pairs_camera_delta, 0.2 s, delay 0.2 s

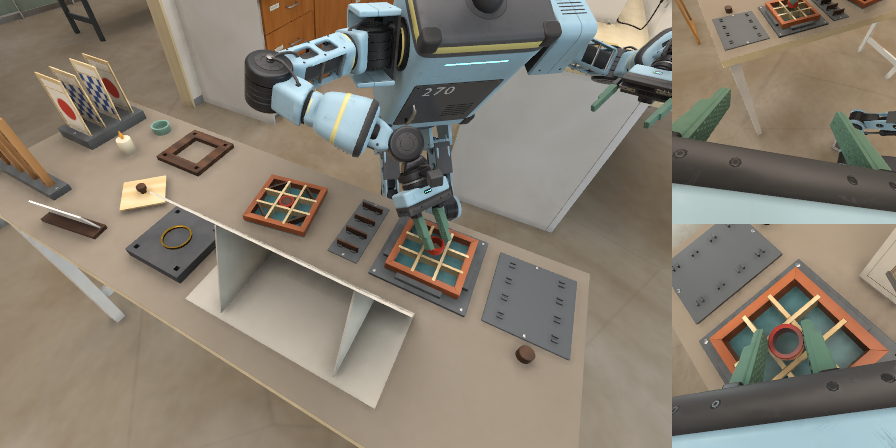R 212 33 713, 36 92 13, -86 38 -35, 38. L 680 -264 808, -71 70 6, -48 -54 69, 110. Base. Camera 623, 1 -66 -75

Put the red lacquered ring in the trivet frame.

R: position x=+0 y=+6 z=+5 grip=-37 | L: position x=+0 y=+0 z=+0 | base forward=+0 left=+0 turn_left=+0.0
